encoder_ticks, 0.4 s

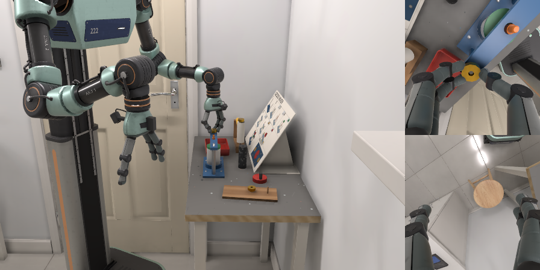R joints 18 20 97 21 -114 -88, 492 -346 293, 0 0 -100, 0 100 0, 126, tips 0 -75 146, 12 74 147, -12 74 147. L joints -13 27 104 26 -89 70, 351 365 152, 0 0 -100, -45 -89 0, 19, tips 0 18 144, 12 -19 146, -12 -17 145. Torso joints 932. Base. Camera 1002 -1008 672, -43 84 -34, 89 45 0
2253,2279,3146,2290,749,1052,126,0,-75,146,12,74,147,-12,74,147,1901,2359,3228,2347,1031,2839,19,0,18,144,12,-19,146,-12,-17,145,932,0,0,2048

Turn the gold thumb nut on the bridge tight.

2253,2280,3146,2290,750,1052,126,0,-75,146,12,74,147,-12,74,147,1898,2365,3228,2358,1036,2247,4,0,-9,130,12,5,136,-12,4,137,932,0,0,2048
